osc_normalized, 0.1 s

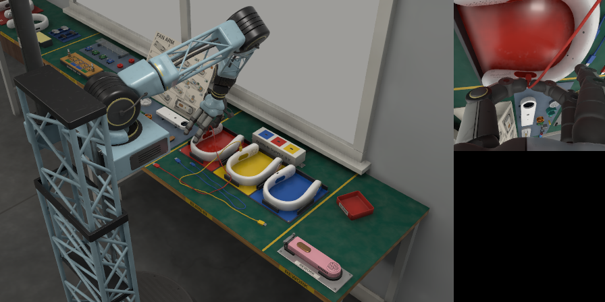R 643 247 58, -19 17 -97, -98 -3 19, 4, tips 0 -17 159, 30 96 176, 0 11 160, -30 94 176. Base. Camera -637 -1230 1489, 54 57 -62, 73 -68 0

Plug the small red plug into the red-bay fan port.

[0.000, 0.000, 0.000, 0.000, 0.000, 0.000, 1.00, 0.000, 0.000, 0.000, 0.000, 0.000, 0.000, 0.000, 0.000, 0.000, 0.000, 0.000, 0.000, 0.000, 0.000, 0.000]
